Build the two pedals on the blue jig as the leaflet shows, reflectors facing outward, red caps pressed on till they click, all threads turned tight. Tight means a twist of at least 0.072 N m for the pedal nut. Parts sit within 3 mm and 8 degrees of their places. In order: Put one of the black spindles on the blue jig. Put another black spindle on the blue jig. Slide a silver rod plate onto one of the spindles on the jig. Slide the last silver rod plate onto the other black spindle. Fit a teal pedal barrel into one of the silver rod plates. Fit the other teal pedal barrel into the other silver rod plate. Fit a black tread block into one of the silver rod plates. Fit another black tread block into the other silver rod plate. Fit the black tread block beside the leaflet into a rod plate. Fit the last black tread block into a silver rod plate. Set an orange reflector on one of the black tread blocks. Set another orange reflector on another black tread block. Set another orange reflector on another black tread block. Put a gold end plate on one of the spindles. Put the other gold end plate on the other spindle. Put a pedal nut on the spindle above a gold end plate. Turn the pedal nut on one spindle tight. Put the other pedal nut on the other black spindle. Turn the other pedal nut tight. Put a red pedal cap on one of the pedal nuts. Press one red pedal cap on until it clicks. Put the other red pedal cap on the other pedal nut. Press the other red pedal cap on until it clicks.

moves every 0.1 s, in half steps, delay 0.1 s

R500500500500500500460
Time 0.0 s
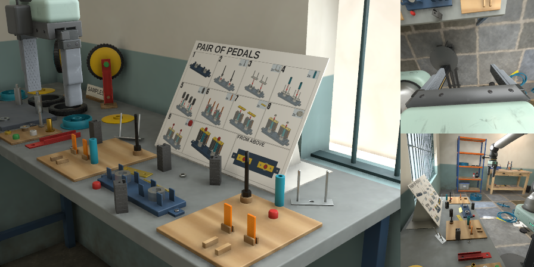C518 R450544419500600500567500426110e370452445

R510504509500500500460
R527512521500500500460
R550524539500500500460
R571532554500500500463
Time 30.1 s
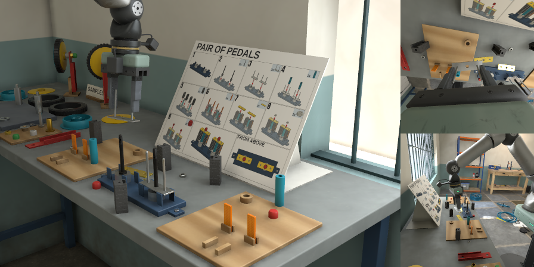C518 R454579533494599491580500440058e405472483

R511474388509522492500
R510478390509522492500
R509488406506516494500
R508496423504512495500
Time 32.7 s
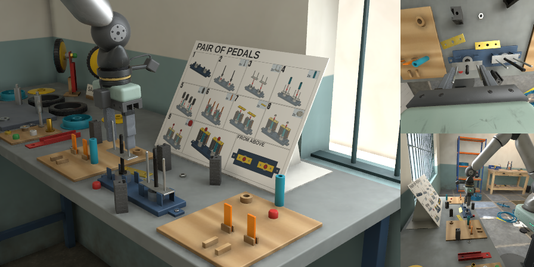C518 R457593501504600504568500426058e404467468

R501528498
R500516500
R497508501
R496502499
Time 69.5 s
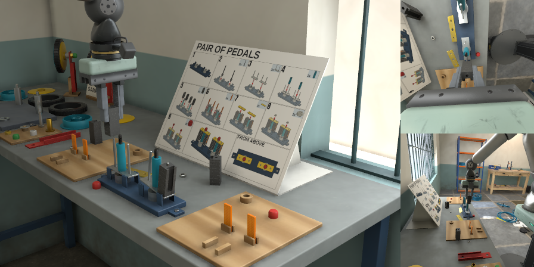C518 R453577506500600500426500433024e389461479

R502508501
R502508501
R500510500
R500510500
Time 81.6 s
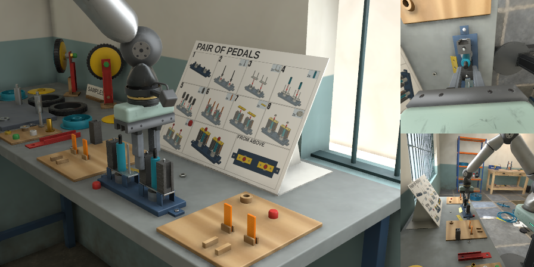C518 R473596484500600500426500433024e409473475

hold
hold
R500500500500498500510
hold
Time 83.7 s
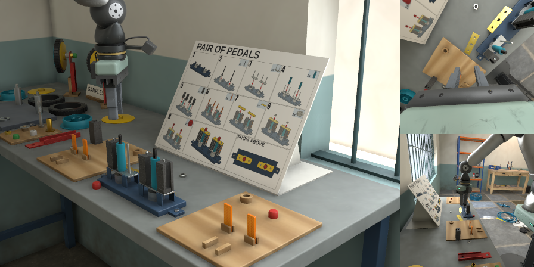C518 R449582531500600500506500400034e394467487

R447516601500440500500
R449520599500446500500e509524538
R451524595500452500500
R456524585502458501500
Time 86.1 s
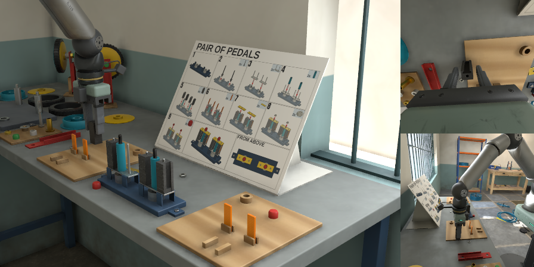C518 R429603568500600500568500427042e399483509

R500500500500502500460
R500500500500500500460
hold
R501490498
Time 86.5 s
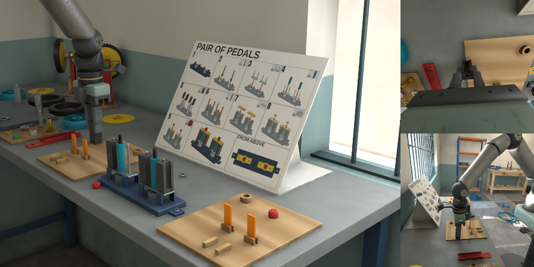C518 R429603568500600500568500427024e399483509

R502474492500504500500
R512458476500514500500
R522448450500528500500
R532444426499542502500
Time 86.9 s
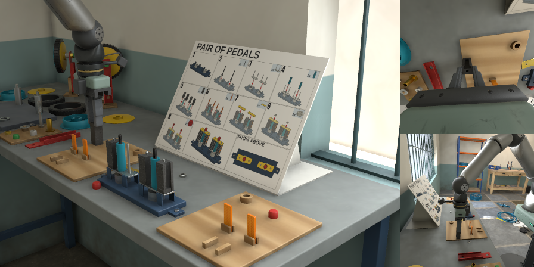C518 R432594562501600500559500419024e396477503

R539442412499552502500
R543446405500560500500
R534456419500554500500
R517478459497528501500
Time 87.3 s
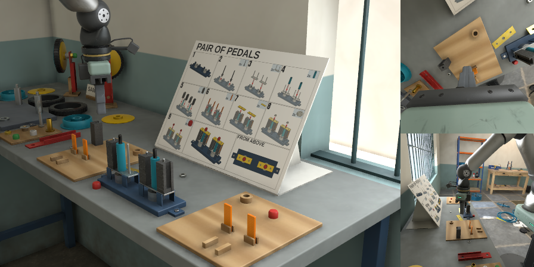C518 R440583543500600501521501402000e392467491

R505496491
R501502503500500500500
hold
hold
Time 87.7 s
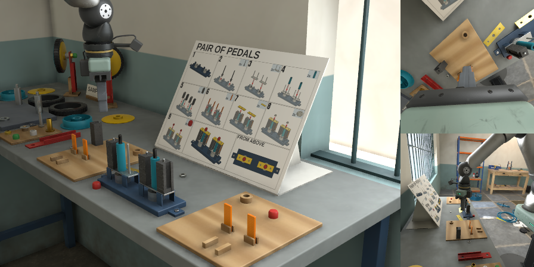C518 R441582542500600500518500402000e392467490

R500500500
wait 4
R492506518500492500540
R481514540500482500540
R471522564500466500537
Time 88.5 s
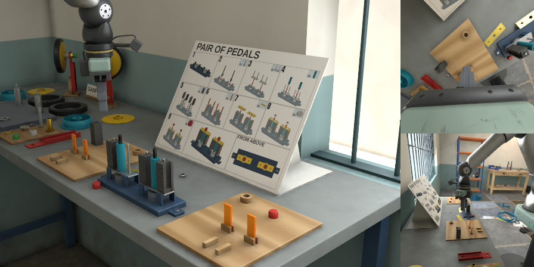C518 R440583545500600500522500403021e393468493

R464528579500452500500
R467530578500452500500
R472528562500460500500
R480522542500474500500
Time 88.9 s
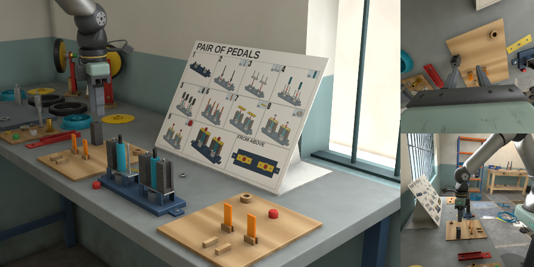C518 R433589561500600500553500415042e395475502

R488518525503486499500
R494510511
R497504501500498500500
R500500500
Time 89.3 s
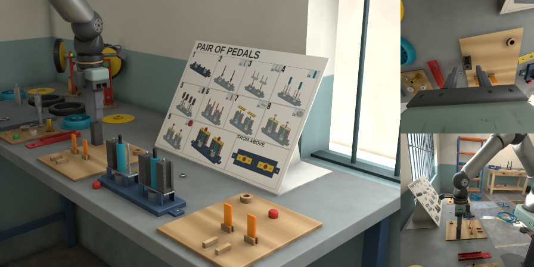C518 R430592565500600500561500421042e395477504

hold
R500502500
R500514500
R500526500
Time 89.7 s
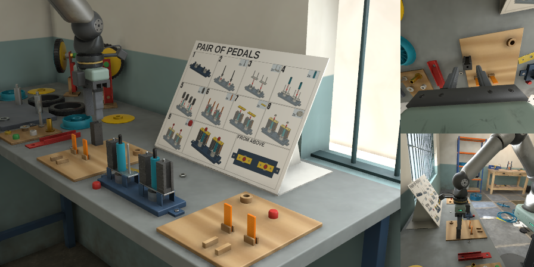C518 R430593566500600500561500421042e396478504

R500536500
R500540500
R500532500
R501520498
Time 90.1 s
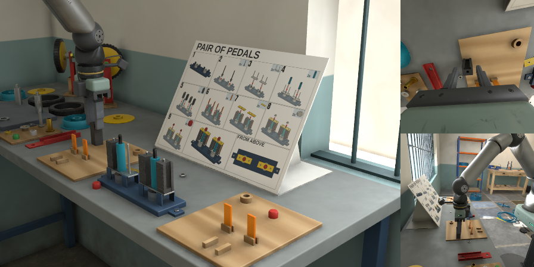C518 R430601566500600500561500421042e398481507

R502510501
hold
R500500500
hold
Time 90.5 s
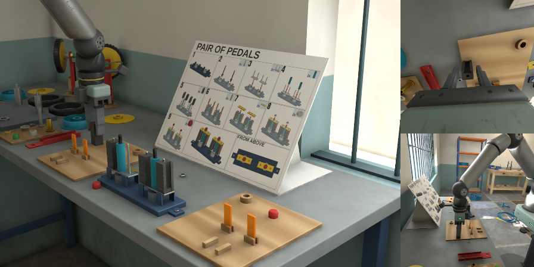C518 R430603566500600500561500421042e398482508

R500500500500500500460
R500500500500500500460
R500500500500500500472
hold
R501496498
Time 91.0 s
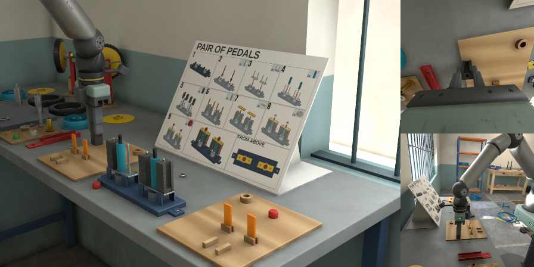C518 R430603566500600500561500421024e398482508

R501482496500502500500
R506466489500508500500
R515452465500520500500
R528444440500532500500
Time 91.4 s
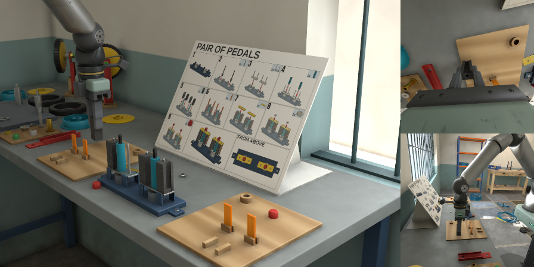C518 R432596562500600500555500416024e396477504

R534442421500544500500
R539444410499554502500
R543446407499560502500
R543450405500564500500
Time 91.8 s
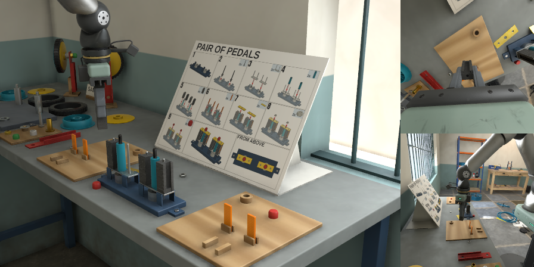C518 R441583543500600501518501402024e392468491

R544454403498566499500
R544456401498568499500
R544462401500568500500
R545468399500564500500
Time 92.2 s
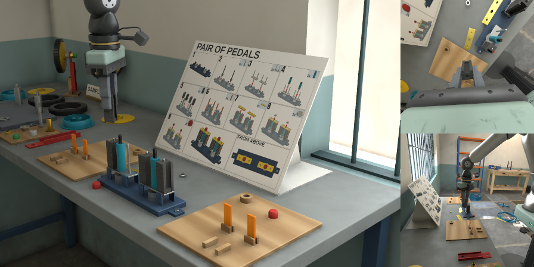C518 R451574521500600500466501406024e388462482

R547478400499558502500
R543490405499552502500
R536508421498540499500
R525526443498528499500
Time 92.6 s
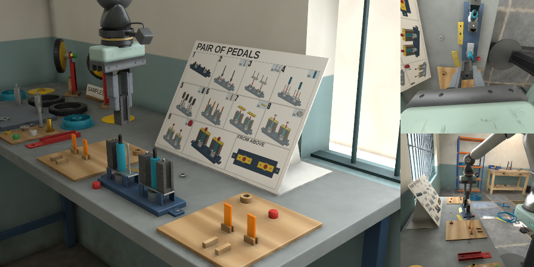C518 R460571500500600500432500427024e390461477

R514532469500518500500
R506526487500510500500
R501514498501504498500
hold
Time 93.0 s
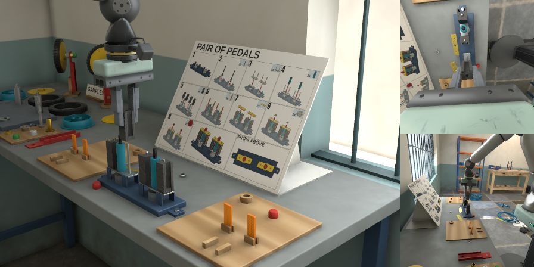C518 R462577496500600500425500433024e393463477

R500500500500500500500
hold
hold
R499504502
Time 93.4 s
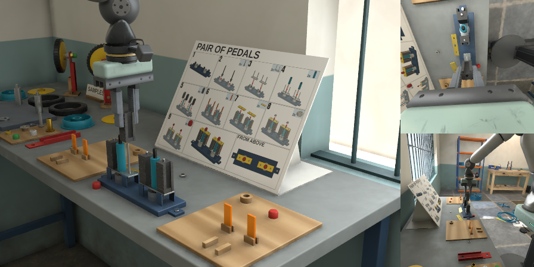C518 R462577496500600500425500433024e393463477

R499508504500498500500
R499510504
R500510500
R500510500
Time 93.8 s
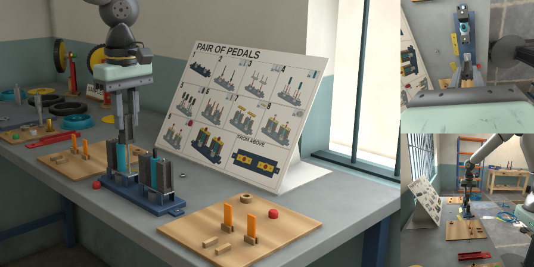C518 R462579496500600500426500433024e394463478

R500508500
R500504500
hold
hold
R500518500e512506495
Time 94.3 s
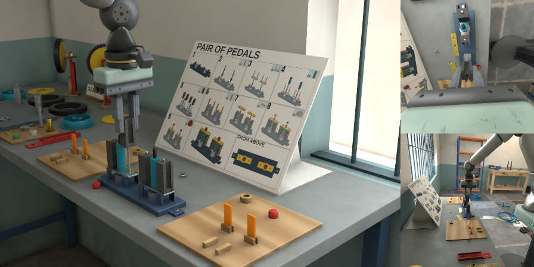C518 R462580496500600500426500433024e395464478

R500536500
R501548498
R500552500
R500544500
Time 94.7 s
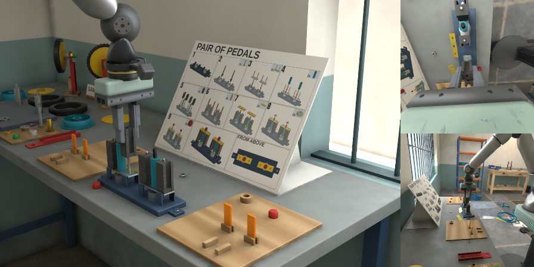C518 R462588496500600500426500433024e400467479

R500534500
R500522500
R500514500
hold
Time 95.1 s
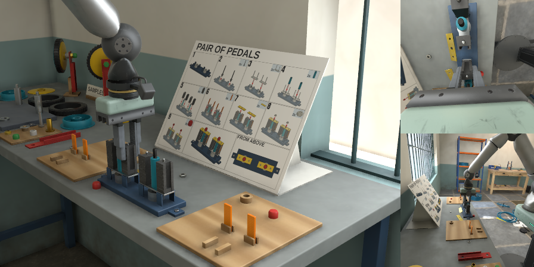C518 R462595496500600500426500433024e403470480

hold
R500502500500500500510
hold
hold
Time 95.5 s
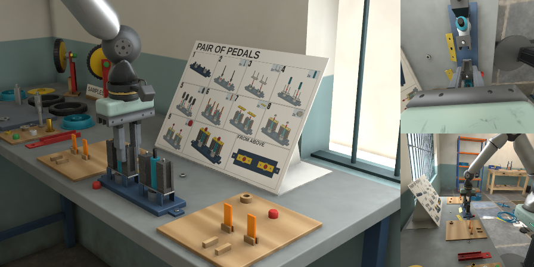C518 R462596496500600500426500433034e403470480

hold
R500496500
R500478500
R500458500500498500500
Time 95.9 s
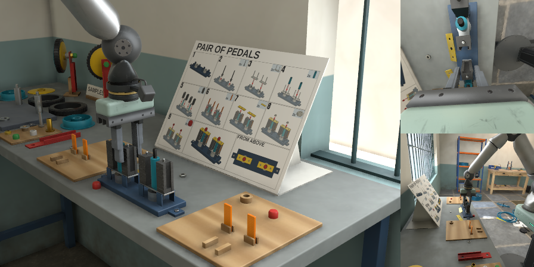C518 R462594496500600500426500433034e402469480

R497440503500490500500
R493432510500480500500
R479442527500468500500
R464464547500452500500
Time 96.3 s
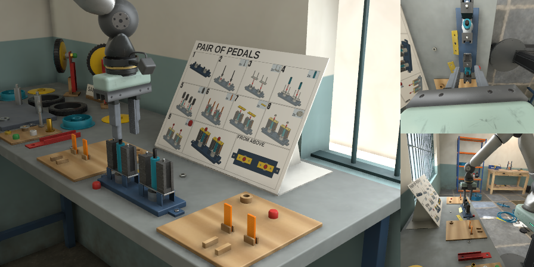C518 R460580499500600501437501422034e394463477

R448488570500432500500
R438508583500416500500
R433524586498408499500
R435534584500406500500
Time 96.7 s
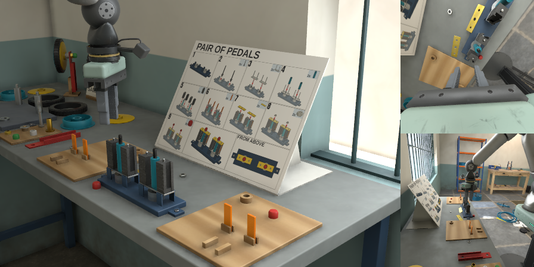C518 R447581516500600500494500400034e390462480

R438540581500410500500
R441542578500416500500
R449540568500432500500
R461536550500452500500
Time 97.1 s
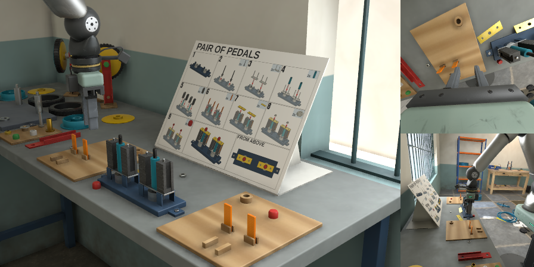C518 R434590533500600500554500416034e392465487

R473528533500470500500
R485520520502484501500
R493510508502494501500
R499502502500498500500
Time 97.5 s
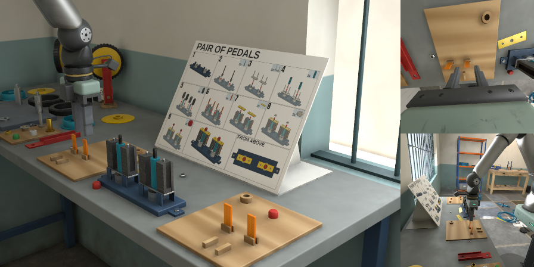C518 R429595538500600500567500425034e394468490

hold
hold
hold
hold
R500512500500500500497
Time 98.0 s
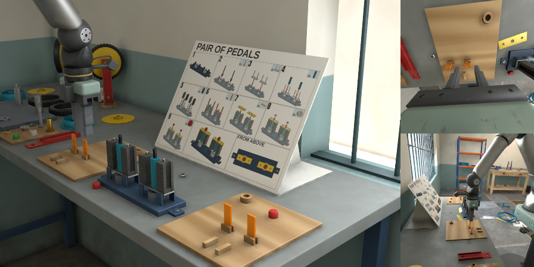C518 R429595538500600500567500426034e394468490

R500522500500500500497
R500524500
R501518498
hold
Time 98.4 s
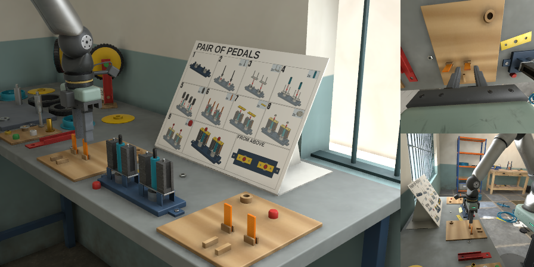C518 R429599538500600500567500426031e396470492

R500502500
hold
hold
R500500500500502500469
hold
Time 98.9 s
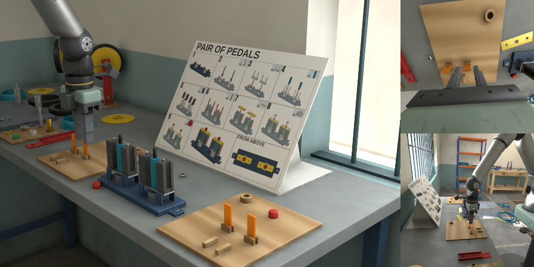C518 R429600538500600500567500425030e396470492

hold
hold
R500488500500496500500
R501468498500494500500
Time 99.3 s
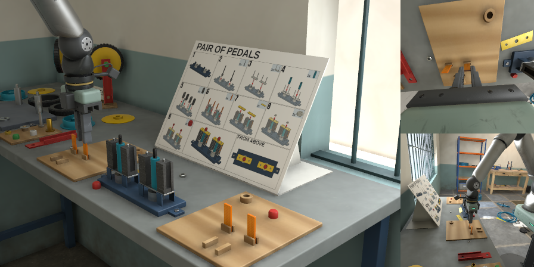C518 R429599538500600500567500426015e395470492

R511452485500474500500
R527442462500442500500
R538442447500418500500
R542450440500402500500
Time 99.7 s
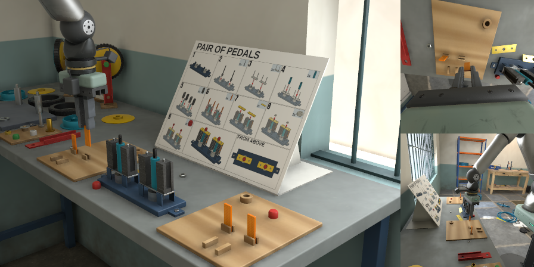C518 R435587531500600500591500458015e394464480

R545458439499396502500
R547460437500396500500
R545464437500402500500e510494436
R545468437498410499500e511498440
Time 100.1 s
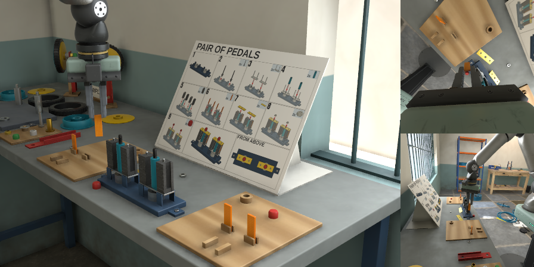C518 R445578517500600500594500534015e396462466

R539478445500430500500
R527490462500456500500
R515498480500478500500
R506500494
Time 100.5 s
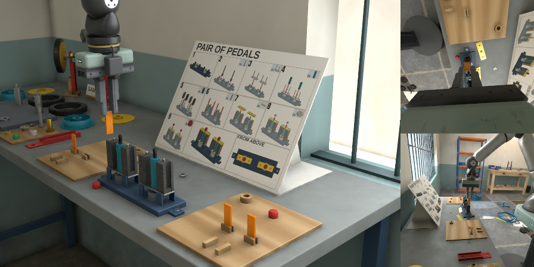C518 R451575508499600500575500566015e398462458

hold
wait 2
R500502500
R500506500501500498500
R500510500
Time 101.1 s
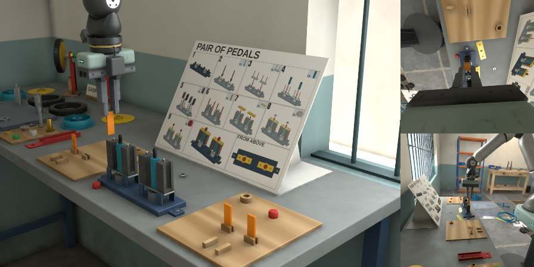C518 R452575508500600500575500567015e398462458

R500510500
R500508500
R500508500
R500508500
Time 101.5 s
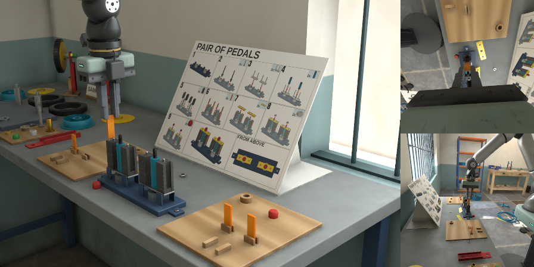C518 R451577508500600500575500567015e399463459

R500510500
hold
R500502500
hold
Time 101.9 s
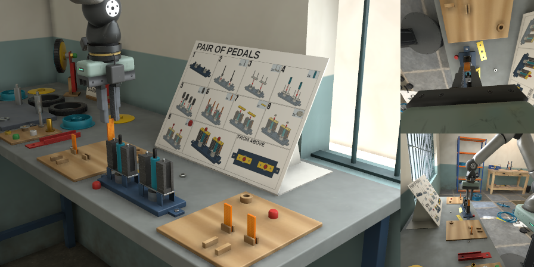C518 R451579508500600500574500567015e400464459

hold
R500512500
R500522500
R499526502
R500526500
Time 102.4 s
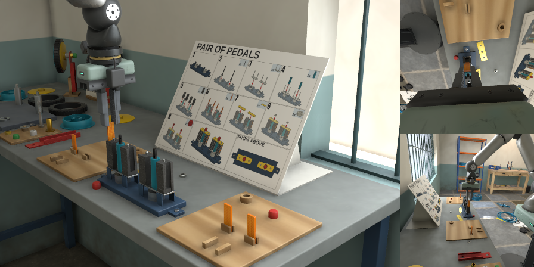C518 R452582508500600500574500567015e402465460

R500526500
R500524500
R500518500
R500512500
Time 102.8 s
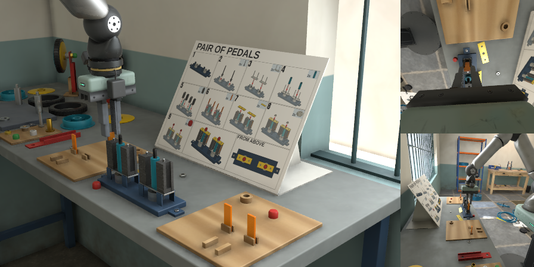C518 R451587508500600500574500567015e405467461

hold
hold
hold
R500500500500500500511
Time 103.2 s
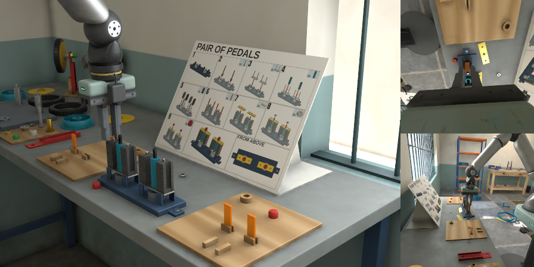C518 R451588508500600500574500567015e405467461

hold
hold
hold
R499492502500502500500
